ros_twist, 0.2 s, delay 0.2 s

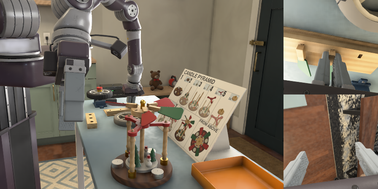R 322 -438 304, 15 -47 -87, 49 -73 48, 94. L 219 494 45, -17 28 -94, -86 -50 0, 11. Base. Camera 512 -825 459, -17 95 -26, 98 18 2

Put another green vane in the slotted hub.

right_twist: {linear: {x: 0.000, y: 0.000, z: 0.000}, angular: {x: 0.00, y: 0.00, z: 0.00}}
right_gripper: {position: 0.094}
left_twist: {linear: {x: 0.001, y: -0.006, z: 0.039}, angular: {x: 0.13, y: 0.07, z: 0.00}}
left_gripper: {position: 0.000}
cmd_vel: {linear: {x: 0.000, y: 0.000}, angular: {z: 0.00}}
